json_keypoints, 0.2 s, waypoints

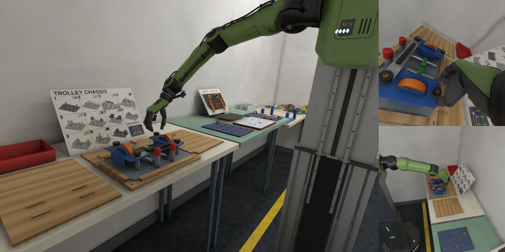R 253 -649 114, -1 3 -100, 99 -15 -2, 40, tips 15 20 124, 23 74 125, 7 74 125, -10 41 66. Base. Camera 827 104 383, -70 -66 -26, -70 72 6
{"arm": {"points": [254.5, -652.9, 233.5, 223.5, -644.4, 114.2, 282.4, -653.6, 113.1], "thumb": [14.7, 19.6, 123.7], "index": [23.4, 74.3, 124.9], "middle": [6.6, 74.1, 125.2], "ring": [-9.8, 40.5, 66.0]}, "base": [0.0, 0.0, 0.000]}

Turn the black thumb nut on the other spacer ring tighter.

{"arm": {"points": [250.2, -647.3, 222.3, 228.8, -646.2, 101.9, 275.3, -653.4, 102.8], "thumb": [15.7, 31.6, 122.7], "index": [23.4, 69.3, 124.9], "middle": [5.6, 68.1, 124.2], "ring": [-9.8, 40.5, 64.0]}}
